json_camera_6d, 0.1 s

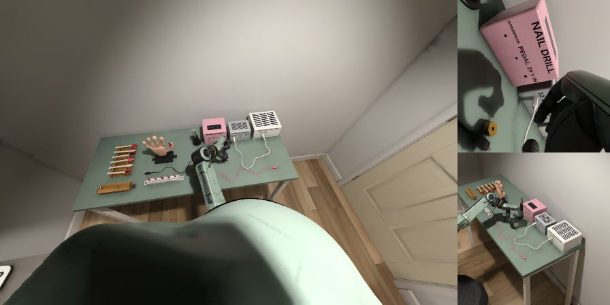R -5 -7 920, 59 35 72, -1 -90 45, 14, tips 22 33 129, 23 80 131, 8 52 89, -13 49 80. Base. Head 25 56. Camera 834, 0 -56 -83
{"arm": {"position": [-0.005, -0.007, 0.920], "rotation": [-0.806, 0.272, 0.526, -0.012, -0.895, 0.446], "gripper": 0.014, "thumb": [0.022, 0.033, 0.129], "index": [0.023, 0.080, 0.131], "middle": [0.008, 0.052, 0.089], "ring": [-0.013, 0.049, 0.080]}, "base": [0.000, 0.000, 0.000], "head": [0.443, 0.978]}

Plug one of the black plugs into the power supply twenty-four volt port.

{"arm": {"position": [-0.011, 0.005, 0.924], "rotation": [-0.747, 0.404, 0.529, -0.131, -0.869, 0.478], "gripper": 0.014, "thumb": [0.022, 0.033, 0.129], "index": [0.023, 0.080, 0.131], "middle": [0.008, 0.052, 0.089], "ring": [-0.013, 0.049, 0.079]}, "base": [0.000, 0.000, 0.000], "head": [0.442, 0.977]}
